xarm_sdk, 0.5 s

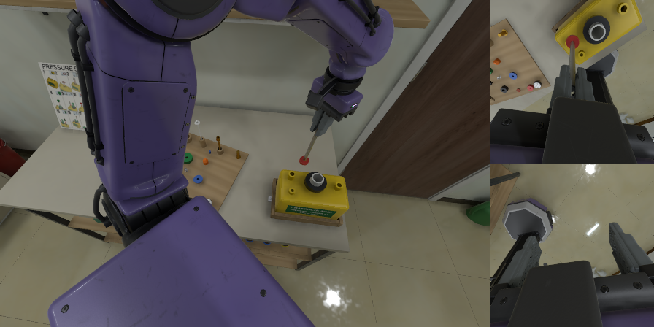R 416 -568 465, 0 0 -100, 0 -100 0, 94. L 475 194 376, -1 2 -100, -16 -99 -1, 9. Base. Head 48 56. Camera 98 53 746, 37 42 -83, 74 -67 0
right.set_servo_cartesian([416.1, -568.5, 465.0, 179.9, 0.0, 0.0])
right.set_gripper_position(850)
left.set_servo_cartesian([475.1, 193.9, 376.2, -179.2, 0.7, -9.1])
left.set_gripper_position(81)
base.move(0.0, 0.0, 0.0)
head.move(48.1, 56.0)

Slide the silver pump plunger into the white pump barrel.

right.set_servo_cartesian([416.2, -568.8, 464.8, 180.0, 0.0, 0.1])
left.set_servo_cartesian([482.5, 134.6, 354.8, -179.8, 0.2, -15.2])
left.set_gripper_position(0)
base.move(0.3, 0.0, 0.0)
